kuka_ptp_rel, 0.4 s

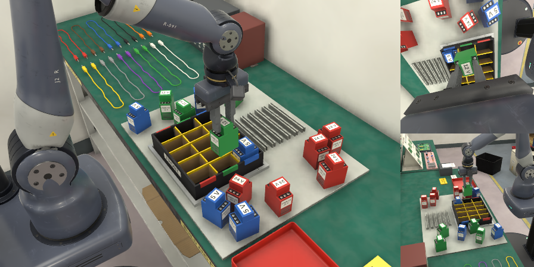R joints 5 22 100 0 58 79, 438 -31 189, 0 0 -100, -99 -11 0, 27. Torso joints 511. Base. Camera 81 -622 756, 34 68 -65, 86 -50 -7

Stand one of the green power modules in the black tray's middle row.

PTP_REL {A1 -0.38, A2 0.10, A3 0.58, A4 -0.21, A5 -0.70, A6 4.08}
GRIP(0.1)
